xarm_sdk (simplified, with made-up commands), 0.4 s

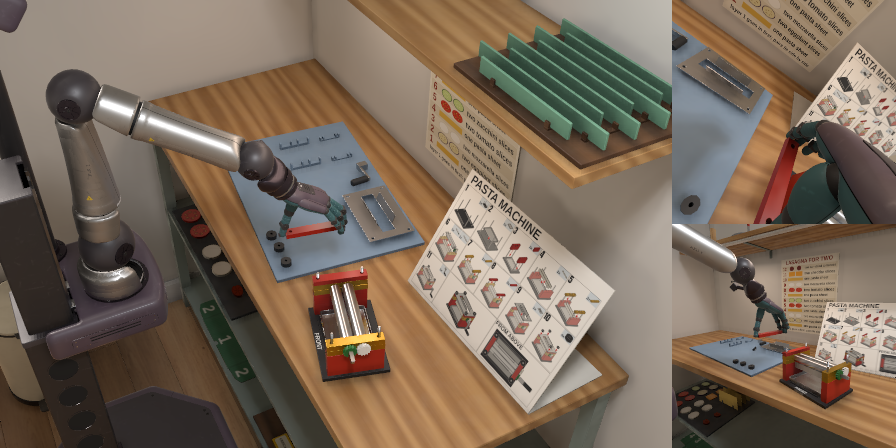R 469 -136 163, -2 -2 -100, 98 -18 -2, 96, tips 15 -16 121, 21 111 121, 4 111 123, -12 105 122, -28 103 103. Base. Camera -47 -1334 1290, 33 68 -65, 90 -44 -1
arm.set_servo_cartesian([469.0, -136.4, 163.3, -179.1, 1.1, 79.8])
arm.set_gripper_position(850)
arm.move_thumb(15.0, -16.1, 121.2)
arm.move_index(21.3, 111.3, 121.5)
arm.move_middle(4.3, 111.2, 123.0)
arm.move_ring(-12.3, 105.2, 121.8)
arm.move_little(-28.3, 103.0, 103.0)
base.move(0.0, 0.0, 0.0)

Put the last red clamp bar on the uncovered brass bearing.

arm.set_servo_cartesian([452.5, -257.9, 176.6, -178.8, 1.7, 77.2])
arm.move_thumb(14.5, -3.0, 124.6)
arm.move_index(20.7, 97.9, 125.5)
arm.move_middle(3.5, 106.1, 124.1)
arm.move_ring(-12.4, 105.0, 121.8)
arm.move_little(-28.4, 103.0, 103.1)
